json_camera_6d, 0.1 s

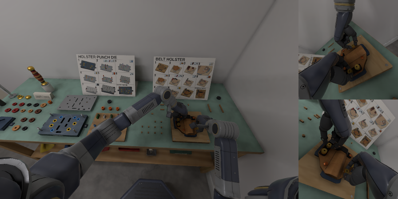R 279 167 646, 0 67 74, 12 -74 67, 4, tips 15 33 123, 16 60 124, 6 44 71, -10 40 63, -21 39 58. L 177 120 684, -1 67 75, -100 -1 0, 3, tips 16 -35 124, 16 -61 125, 7 -44 71, -10 -40 63, -21 -40 57. Base. Head 3 48. Camera 640, 0 -67 -74
{"right": {"position": [0.279, 0.167, 0.646], "rotation": [-0.993, -0.091, 0.076, 0.118, -0.736, 0.666], "gripper": 0.004, "thumb": [0.015, 0.033, 0.123], "index": [0.016, 0.060, 0.124], "middle": [0.006, 0.044, 0.071], "ring": [-0.010, 0.040, 0.063], "little": [-0.021, 0.039, 0.058]}, "left": {"position": [0.177, 0.120, 0.684], "rotation": [-0.006, 0.746, -0.666, -1.000, -0.009, -0.001], "gripper": 0.003, "thumb": [0.016, -0.035, 0.124], "index": [0.016, -0.061, 0.125], "middle": [0.007, -0.044, 0.071], "ring": [-0.010, -0.040, 0.063], "little": [-0.021, -0.040, 0.057]}, "base": [0.000, 0.000, 0.000], "head": [0.052, 0.838]}

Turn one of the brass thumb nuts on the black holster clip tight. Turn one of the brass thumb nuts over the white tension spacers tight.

{"right": {"position": [0.278, 0.167, 0.646], "rotation": [-0.876, -0.356, 0.325, 0.482, -0.650, 0.587], "gripper": 0.001, "thumb": [0.015, 0.032, 0.123], "index": [0.015, 0.061, 0.124], "middle": [0.006, 0.044, 0.073], "ring": [-0.010, 0.040, 0.065], "little": [-0.021, 0.039, 0.059]}, "left": {"position": [0.177, 0.119, 0.684], "rotation": [-0.372, 0.692, -0.619, -0.928, -0.281, 0.243], "gripper": 0.001, "thumb": [0.016, -0.033, 0.124], "index": [0.016, -0.062, 0.125], "middle": [0.007, -0.044, 0.073], "ring": [-0.010, -0.040, 0.065], "little": [-0.021, -0.040, 0.059]}, "base": [0.000, 0.000, 0.000], "head": [0.054, 0.838]}
